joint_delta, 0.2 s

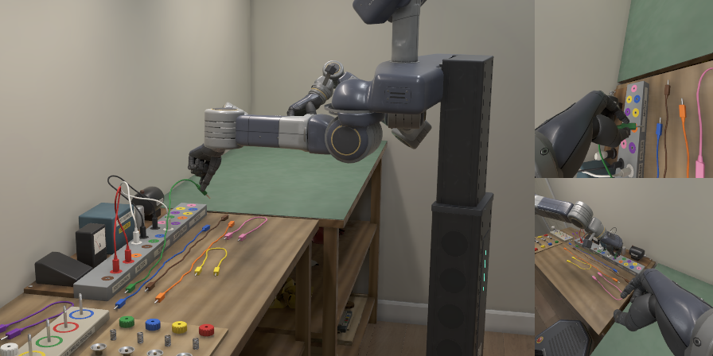R joints 77 72 -55 77 111 -100 -13, 424 -357 240, -29 50 -82, 87 50 0, 14, tips 15 26 124, 15 66 125, 7 44 74, -10 40 66, -21 39 59. L joints 0 89 -95 63 61 -58 27, 614 -87 127, 17 22 -96, -76 65 1, 0, tips 11 -37 124, 17 -56 126, 7 -45 63, -10 -43 56, -22 -42 51. Torso joints 589. Base. Camera -442 1829 681, 40 -89 -24, -91 -41 0

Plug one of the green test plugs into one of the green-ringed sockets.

R500498499501499501499501t500500500i500501500m500500500r500500501l501500500 L499511464486477540402501t508471487i505531484m500500500r500500500l500500500 T501 B500500500
